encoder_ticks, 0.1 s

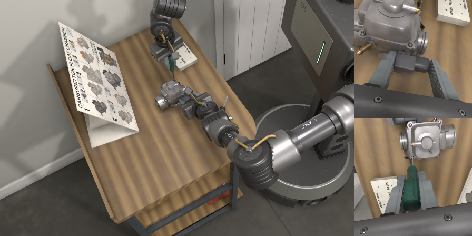R joints 121 16 -126 96 -60 27 -125, 554 -169 964, 0 0 -100, 93 37 0, 18. L joints 85 17 -118 100 -6 -10 -94, 523 -86 834, 19 -79 -58, -97 -24 0, 50. Torso joints 672. Base. Camera 623 654 1989, -3 -50 -86, -96 26 -12
3423,2230,610,3137,1362,2354,630,18,3019,2238,700,3181,1985,1938,976,50,672,0,0,2048

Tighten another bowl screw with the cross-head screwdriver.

3428,2233,611,3137,1359,2359,627,8,3020,2237,700,3182,1985,1935,974,41,672,0,0,2048
